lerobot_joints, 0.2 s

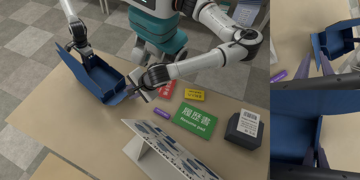R joints 94 31 -110 101 -96 70 -109, 470 -125 29, 10 0 -99, 0 -100 0, 9. L joints 104 67 -107 99 -59 65 -157, 475 245 147, 9 -53 -85, -5 -85 52, 30. Torso joints 341. Base. Camera 737 596 823, -36 -42 -83, -70 71 -6
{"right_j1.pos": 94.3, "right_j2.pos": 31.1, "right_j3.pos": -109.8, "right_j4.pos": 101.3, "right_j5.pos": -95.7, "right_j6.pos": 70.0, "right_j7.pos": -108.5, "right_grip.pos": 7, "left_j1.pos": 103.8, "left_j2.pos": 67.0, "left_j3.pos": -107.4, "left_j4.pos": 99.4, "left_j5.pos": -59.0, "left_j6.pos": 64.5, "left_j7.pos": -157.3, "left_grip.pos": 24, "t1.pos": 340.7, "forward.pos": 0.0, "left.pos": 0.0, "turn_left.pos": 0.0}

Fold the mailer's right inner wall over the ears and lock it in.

{"right_j1.pos": 94.0, "right_j2.pos": 31.1, "right_j3.pos": -110.0, "right_j4.pos": 101.2, "right_j5.pos": -96.0, "right_j6.pos": 69.7, "right_j7.pos": -108.4, "right_grip.pos": 0, "left_j1.pos": 100.2, "left_j2.pos": 68.6, "left_j3.pos": -108.1, "left_j4.pos": 96.9, "left_j5.pos": -58.5, "left_j6.pos": 63.0, "left_j7.pos": -163.0, "left_grip.pos": 24, "t1.pos": 341.3, "forward.pos": 0.1, "left.pos": 0.1, "turn_left.pos": 0.0}
